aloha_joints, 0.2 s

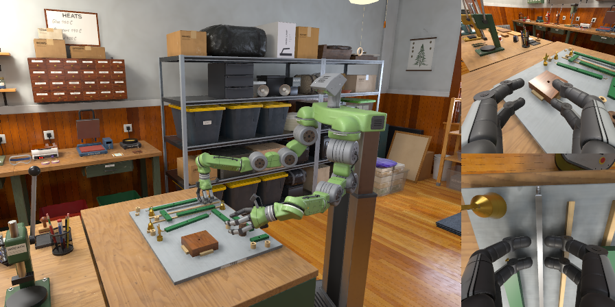R joints 4 38 35 27 43 -123 -69, 662 -232 14, 0 0 -100, -32 95 0, 18, tips 18 -17 131, 18 17 130, -18 17 130, -18 -17 131. L joints 38 -18 93 29 87 -87 48, 624 348 172, 82 -43 -37, -47 -88 0, 44, tips 18 30 147, 18 -30 147, -18 -30 147, -18 30 147. Torso joints 673. Base. Camera 857 1451 749, -19 -95 -25, -98 20 0
[0.656, -0.319, 1.623, 0.503, 1.522, -1.518, 0.835, 0.35, 0.018, 0.030, 0.147, 0.018, -0.030, 0.147, -0.018, -0.030, 0.147, -0.018, 0.030, 0.147, 0.063, 0.659, 0.614, 0.463, 0.754, -2.153, -1.211, 0.14, 0.018, -0.017, 0.131, 0.018, 0.017, 0.130, -0.018, 0.017, 0.130, -0.018, -0.017, 0.131, 0.673, 0.000, 0.000, 0.000]

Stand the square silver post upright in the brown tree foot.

[0.655, -0.317, 1.624, 0.502, 1.521, -1.518, 0.837, 0.35, 0.018, 0.030, 0.147, 0.018, -0.030, 0.147, -0.018, -0.030, 0.147, -0.018, 0.031, 0.147, 0.062, 0.658, 0.605, 0.465, 0.743, -2.148, -1.223, 0.14, 0.018, -0.016, 0.131, 0.018, 0.017, 0.131, -0.018, 0.016, 0.130, -0.018, -0.016, 0.130, 0.673, 0.000, 0.000, 0.000]
